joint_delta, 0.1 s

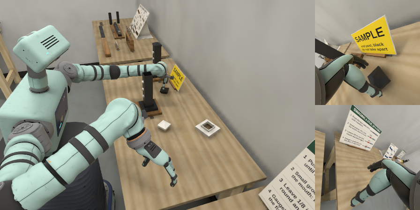R joints 113 98 -78 113 -140 115 -140, 492 -384 333, 0 0 -100, 77 -64 0, 81, tips 13 -10 103, 18 89 104, 3 90 105. L joints 59 51 -28 60 58 -107 112, 640 488 61, 0 0 -100, -34 -94 0, 72, tips 12 3 104, 18 -81 105, 4 -82 105. Torso joints 188. Base. Camera 445 -734 850, 9 78 -61, 99 -11 1

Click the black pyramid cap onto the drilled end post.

Rt500500500 L491487489477477538493492t500494500i500507500m500506500 B500500500
